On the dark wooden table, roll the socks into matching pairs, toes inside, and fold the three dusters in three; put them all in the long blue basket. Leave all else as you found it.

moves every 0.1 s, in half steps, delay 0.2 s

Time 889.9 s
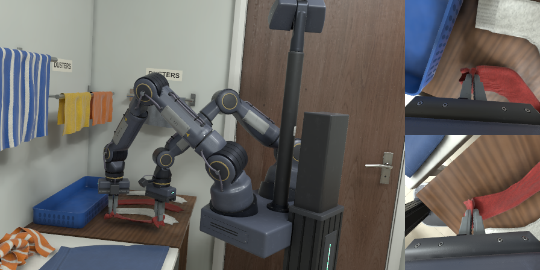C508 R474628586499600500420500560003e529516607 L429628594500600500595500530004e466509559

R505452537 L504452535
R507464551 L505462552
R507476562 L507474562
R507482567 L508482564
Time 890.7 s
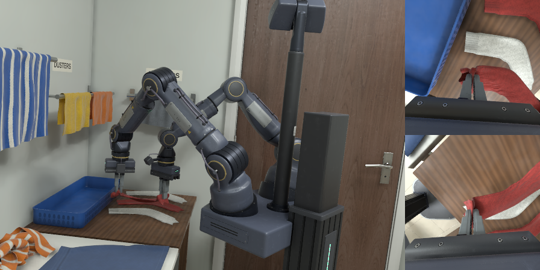C508 R476615604499600499420500560003e535507619 L431615612500600500595500530004e470506565

R509500572 L508498569
R508500570 L509500566500498500500
R508498569 L509498566
R508498570 L508498569
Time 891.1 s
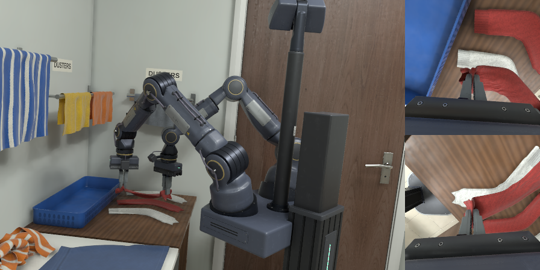C508 R477615619500600500420500559003e537506628 L432615626500600500595500530004e470510573

R508498570 L508498569
R508498570500498500500 L507500567
R508500570 L507498567
R508500569e507504532 L509498566
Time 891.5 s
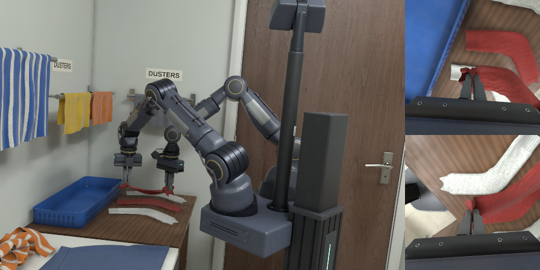C508 R478615635500600500419500559003e539506638 L433615642500600500595500531004e470516585

R508498564 L507498562
R508498560 L507498558502498499500
R507498547 L505498543
R504498529 L505498528
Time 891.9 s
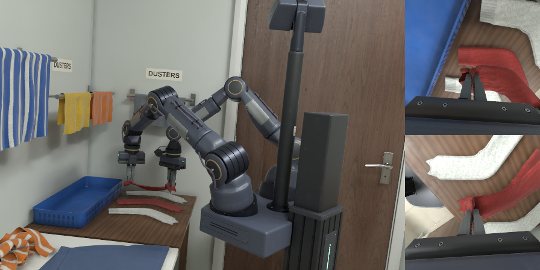C508 R479615647500600500419500559003e540506643 L434615653500600500595500531004e471521592

R502498510 L503498512501500502500
hold
R502500499
hold
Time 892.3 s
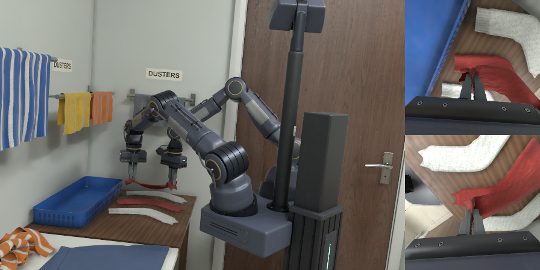C508 R480615652500600500419500559003e541507646 L435615659500600500595500532004e472525596

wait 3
R503500497 L501500497
hold
hold
R502498499
hold
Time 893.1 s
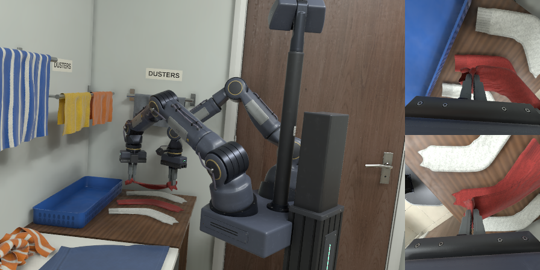C508 R480615652500600500419500559003e541507646 L435615658500600500595500532004e472525596

hold
R501502502 L503502501
R502510504 L504508505
R502524510501498502500 L504522509
R503536516 L504536516
R503546518 L503546516
R503548518498500501500 L503550518
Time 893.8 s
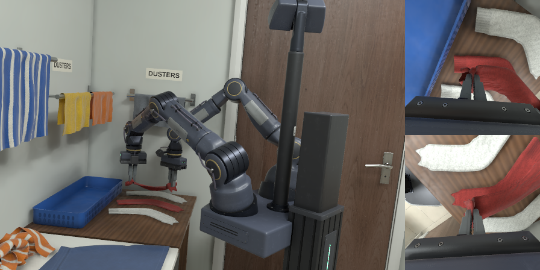C508 R480619653499600500419499558003e539509648 L435618660500600500595500532004e472528598

R503544512 L502544510
R502540504 L503540503
R500534496 L502534495
R501530491 L503532492
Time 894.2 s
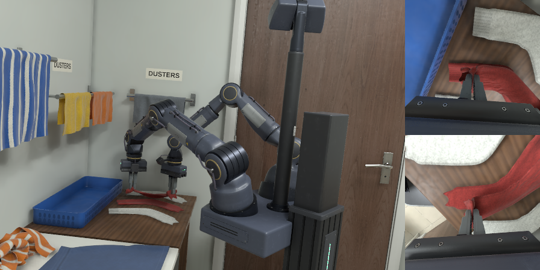C508 R480628657499600499419500558003e536515651 L435628663500600500595500532004e471535601

R500526489 L502526488
R501526487 L501524487
R500524485 L500522485
R501522487 L501520487
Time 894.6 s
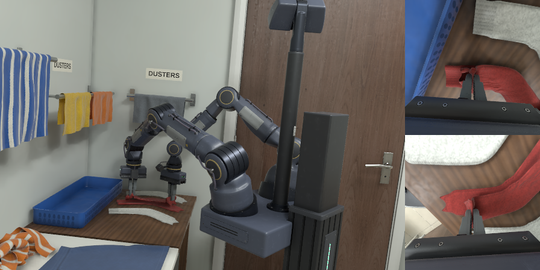C508 R480635655499600499419500558003e533518650 L435635661500600500595500532004e470537601

R502516488 L502516488498500501500
R501510493 L501510493
L500504496
L501500497
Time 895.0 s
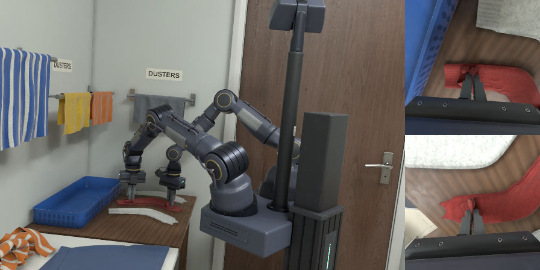C508 R480639653499600499419500558003e531520649 L435638659500600500595500532004e469538601

hold
hold
R505500496500500500540 L499500498500500500540
R508500494500500500540 L494502496500500500540
R512500493500500500540 L489502494500500500540
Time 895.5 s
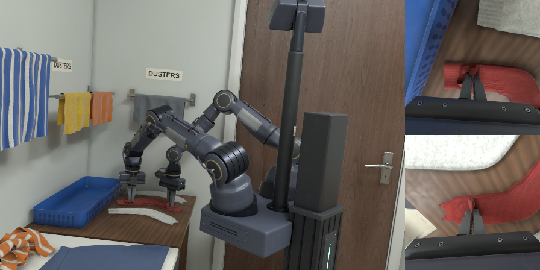C508 R480639652499600499419500558003e531521649 L435639658500600500595500532004e469539601

R516500491500500500540 L487500495500500500540
R517500488500500500535 L487498495500500500531
R513498490 L487498495
R510498493 L491498495
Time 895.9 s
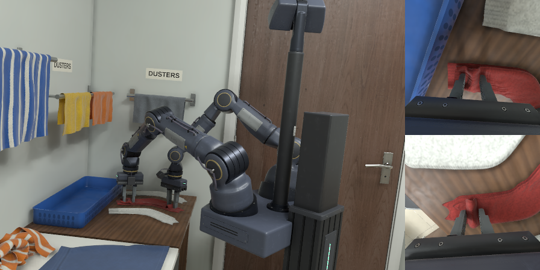C508 R482640650499600499419500558039e532519648 L432640658500600500595500532044e468540601

hold
hold
hold
hold
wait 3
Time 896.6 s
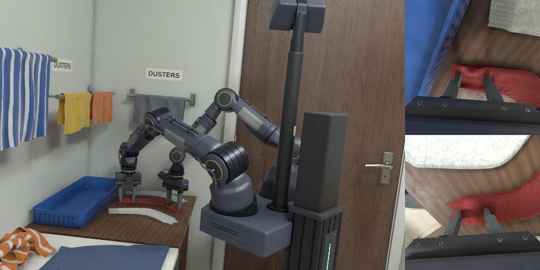C508 R483640650499600499419500558045e532519648 L431640657500600500595500532046e468541600

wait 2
R502492499 L502492499
R502484499 L502484499
R501470502 L502470504503500501500
R504462509502500499500 L503462512505500502500
R505466528506502498500 L503466533510502504500
R508480549508502494500 L506478554515504504500
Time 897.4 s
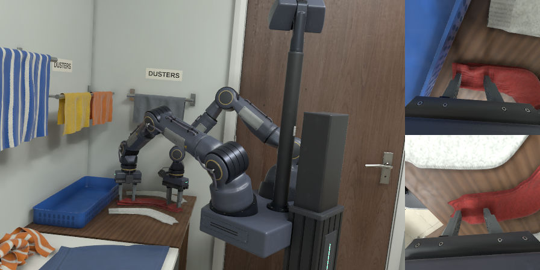C508 R483637650499600499419500558045e533517648 L431637657500600500595500532046e468539600

R508494569509504492500 L506490576522504506500
R508500579511504491500 L508498586525504509500
R509504581511506491500 L507502588525506509500
R509504577512504493500 L507502584525506509500
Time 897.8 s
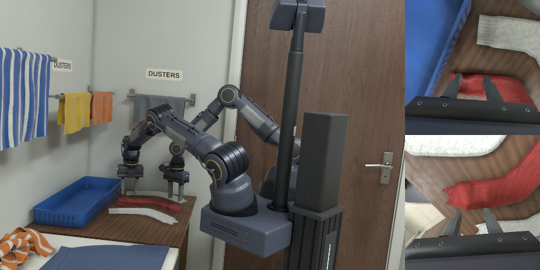C508 R484632661504600505420500560045e535516650 L431632670496599513595500530046e470539602

R508508570510504493500 L506506576525504507500
R508510555508504494500 L507510562520502507500
R506518534 L504516540512502503500
R503522516504500498500e484524498 L503522518507502501500
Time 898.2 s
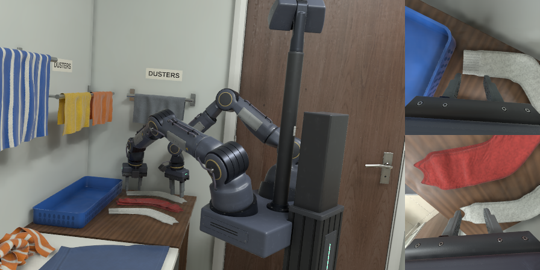C508 R486634676509599512422500562045e533520653 L433634686492595529596500527046e472545606

R502520506 L502520504
R499512498 L502512499
R501504497
R502502499 L501500497
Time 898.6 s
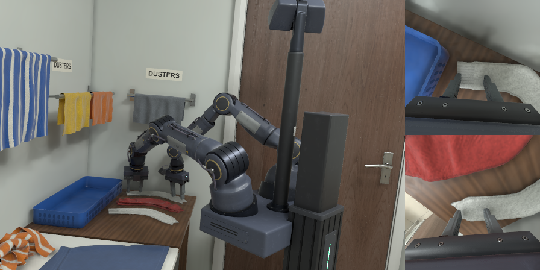C508 R486638679511598514422500562045e531523653 L433638690491594533597500526046e472549607

hold
hold
hold
R498500501 L506500499
R497502503 L510502502
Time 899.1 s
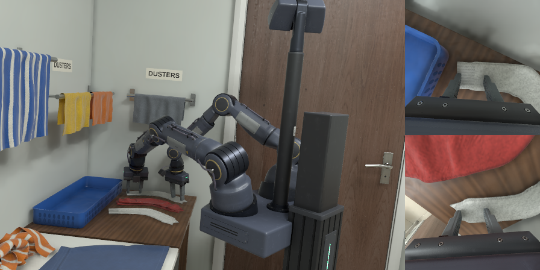C508 R486639680511598514422500562045e531524653 L433638690491594533597500526046e472550607

R497504503 L508504503
R501504502 L503504501
R502504499 L500504500
R502504499 L500504500
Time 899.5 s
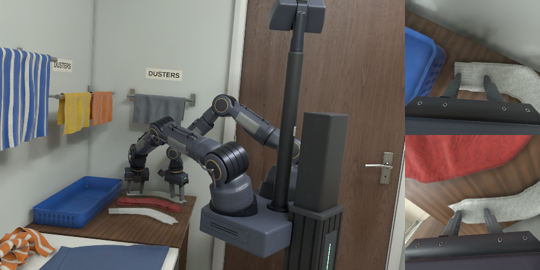C508 R486640680511598514422500562045e531525654 L434639691491594533597500526046e472550608

R502506499 L503504501
R503504501 L503504501
R503504501
R503506501
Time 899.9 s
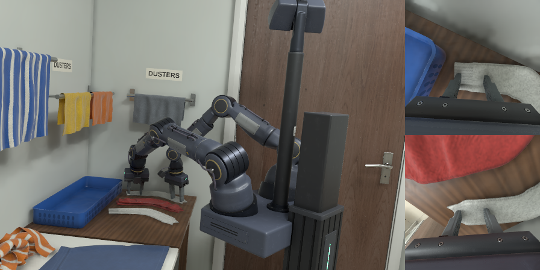C508 R486640680510598514422500562045e530525654 L434640691491594534597500526046e472551608

L502504499
R502504499
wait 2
R502504499500500500490 L502504499500500500490
R501504502500500500490 L506504499500500500490
R495504504500500500490 L512504502500500500490
R492502508 L516504502500500500490
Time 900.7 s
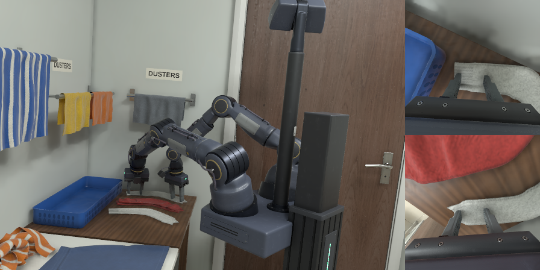C508 R486640680511599513422500562045e531526654 L434640691491594534597500526046e472552609

R491504508502500499490 L519504503500500500490
R491504508502500499490 L520506502498500501490
R489504509500500500490 L519504503500500500490
R492504508500500500490 L513504501500500500490
